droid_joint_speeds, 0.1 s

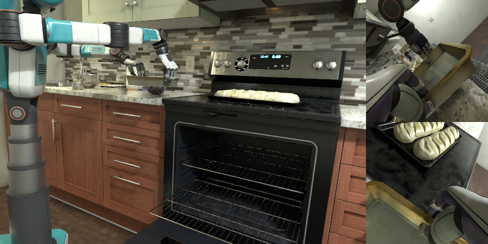R joints 97 -12 -82 43 67 -90 99, 637 163 716, -13 34 -93, 72 -61 -33, 0, tips 15 42 121, 21 56 120, 3 53 123, -12 53 119, -27 57 108. L joints 35 88 -32 113 112 -35 -36, 504 327 715, 33 -17 -93, -65 68 -35, 0, tips 16 -43 121, 20 -55 121, 8 -54 123, -13 -55 119, -27 -56 107. Torso joints 364. Camera 365 -1189 752, 26 95 -18, 97 -25 4

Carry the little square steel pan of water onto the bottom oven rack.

[0.02, 0.07, 0.03, 0.01, 0.00, -0.04, -0.01, 1.00, 0.000, 0.000, 0.000, 0.000, 0.000, 0.000, 0.000, 0.000, 0.000, 0.000, 0.000, 0.000, 0.000, 0.000, 0.000, 0.09, -0.18, 0.05, -0.05, -0.14, -0.16, 0.06, 1.00, 0.000, 0.012, 0.002, 0.000, 0.000, 0.000, 0.005, 0.011, -0.010, 0.000, 0.000, 0.000, 0.000, 0.000, 0.000, 0.000]
